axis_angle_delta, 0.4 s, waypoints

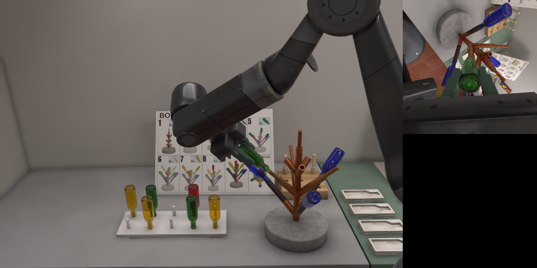R 510 -19 304, -20 -67 -72, 49 -70 52, 32. Base. Camera -10 685 712, 64 -67 -37, -73 -68 -5

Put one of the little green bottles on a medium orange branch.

position: -0.5 -1.5 -1.6; rotation: 0.84 -0.54 0.03 0.6; gripper: 2.6
base: 0.0 0.0 0.0
